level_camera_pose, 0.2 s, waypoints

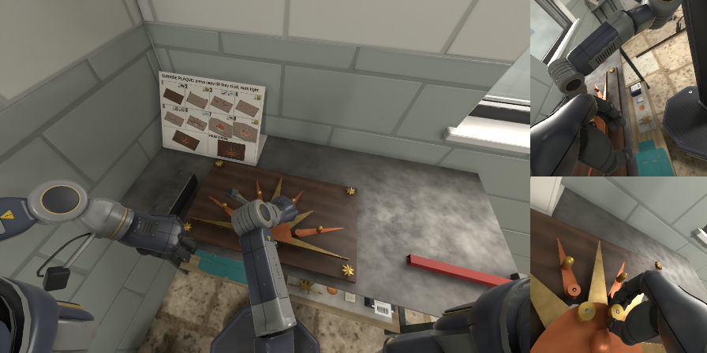R 40 629 310, 2 100 3, 66 -3 75, 15, tips 16 32 124, 24 62 126, 6 63 125, -10 43 56, -22 42 51. L -201 497 154, 4 100 -1, -100 4 1, 32, tips 15 -23 124, 24 -70 126, 6 -71 125, -10 -40 66, -22 -39 60. Base. Head 0 53. Camera 683, 0 80 60, 100 0 0
R510657328502600503566497575015t500500500i500500500m500500500r500500500l500500500 L450624289504600499400504501032t500500500i500500500m500500500r500500500l500500500 B500500500 E500500

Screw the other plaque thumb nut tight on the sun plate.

R510657328503600502576496565000t503529487i496481492m500487494r499499500l500500501 L450624288504600499400504501032t501500500i500499500
